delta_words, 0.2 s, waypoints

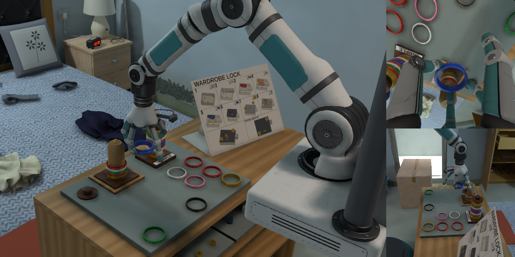R -122 732 1258, 0 100 0, -94 0 -35, 65, tips 0 -40 146, 92 -30 144, 24 34 146, -24 32 146, -95 -31 143. Base. Camera 908, 2 47 88, 100 -5 0

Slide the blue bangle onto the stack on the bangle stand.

R left 42 up 22 away 17 tipaway 0 close 15t500508498i497501501m495494498r504495498l502501501 B500500500
